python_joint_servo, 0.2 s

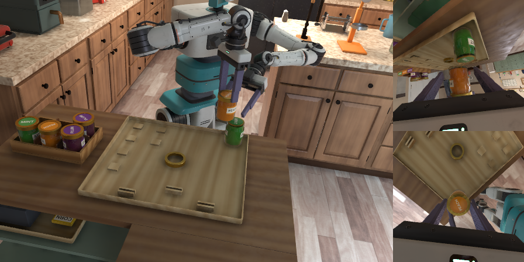R joints 109 46 -83 107 109 -105 -17, 409 -200 1115, 0 0 -100, -99 16 0, 70. L joints 77 24 -87 121 42 -41 42, 398 -165 1042, 30 -83 -47, 94 34 0, 95. Torso joints 388. Base. Camera 1176 -938 1636, -66 52 -54, 58 81 8
right.servo_j([1.900, 0.804, -1.453, 1.871, 1.899, -1.836, -0.288])
right.gripper.move(0.070)
left.servo_j([1.338, 0.418, -1.516, 2.113, 0.735, -0.719, 0.733])
left.gripper.move(0.095)
torso.move(0.388)
base.move(0.000, 0.000, 0.000)

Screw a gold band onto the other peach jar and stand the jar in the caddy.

right.servo_j([1.904, 0.804, -1.455, 1.866, 1.904, -1.836, -0.309])
right.gripper.move(0.061)
left.servo_j([1.335, 0.335, -1.516, 2.026, 0.731, -0.715, 0.725])
